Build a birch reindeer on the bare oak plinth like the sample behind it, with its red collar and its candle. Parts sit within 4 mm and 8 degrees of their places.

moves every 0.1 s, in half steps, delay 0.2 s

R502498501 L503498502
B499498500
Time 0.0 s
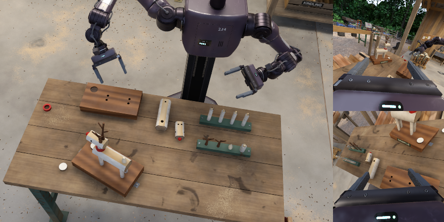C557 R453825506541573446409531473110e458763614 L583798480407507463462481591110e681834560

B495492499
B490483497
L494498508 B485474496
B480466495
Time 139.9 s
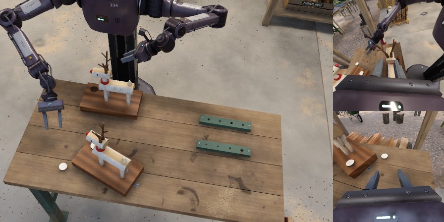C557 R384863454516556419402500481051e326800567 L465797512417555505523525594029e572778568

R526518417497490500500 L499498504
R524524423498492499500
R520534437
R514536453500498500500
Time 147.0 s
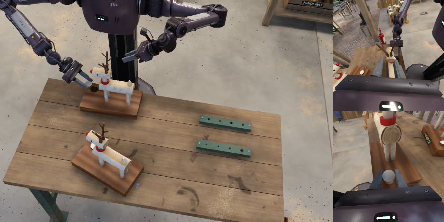C557 R418865526579554471465500406037e315792594 L466796512417555506523525594029e572778568

R512508497500500500500
R503502500
hold
hold
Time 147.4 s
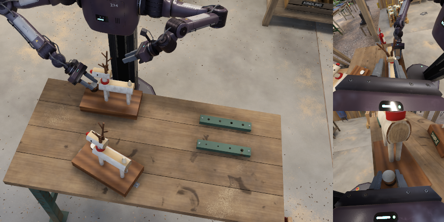C557 R423868526579554473468500405037e316794589 L466796511417555506523525594029e572778568

hold
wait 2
R500500500
hold
hold
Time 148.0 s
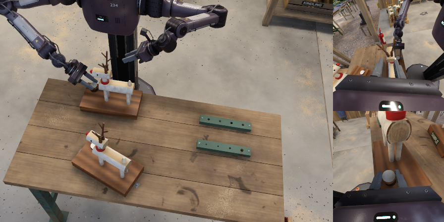C557 R423868527579554473468500405037e316794588 L466796511417555506523525594029e572778568

hold
R499512502
R497524500
R497526500
R499522502
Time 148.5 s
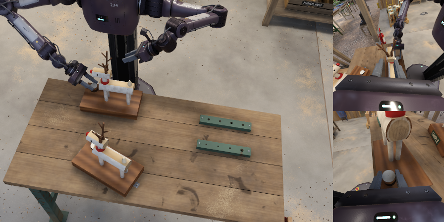C557 R423870526580554473468500405037e316795588 L466796512417555506523525594029e572778568

R499512502
R499504502
hold
hold
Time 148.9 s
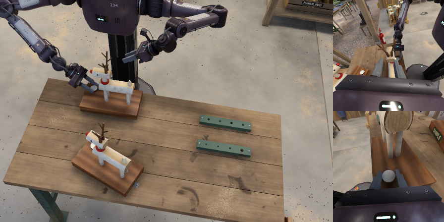C557 R423874526580554473468500405037e317797586 L466796511417555506523525594029e572778568

R500498503500500500517
hold
hold
hold
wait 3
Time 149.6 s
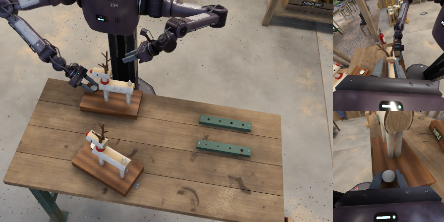C557 R423874526580554473468500405045e317797586 L466796511417555506523525594029e572778568

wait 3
R488492506
R475482509
R462470516
R454460520
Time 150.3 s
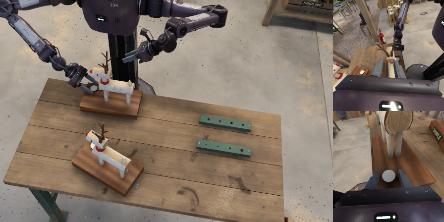C557 R422873526580554473468500405054e317796588 L466796511417555506523525594029e572778568

R461450515
R474444510
R485440506
R495442504
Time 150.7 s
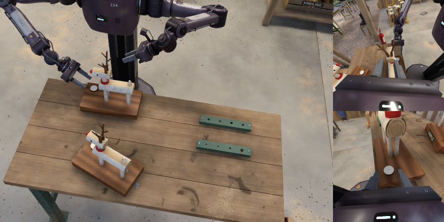C557 R413865530579554472467500405054e314790599 L466796512417555506523525594029e572778568

R498456503
R498472503
R500486503
hold
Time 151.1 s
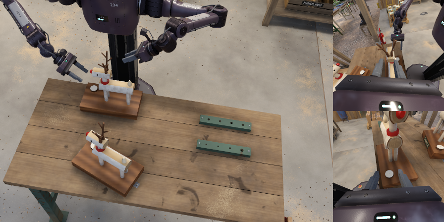C557 R411853530579554473467500405054e313787606 L466796511417555506523525594029e572778568

hold
hold
R499498502
hold
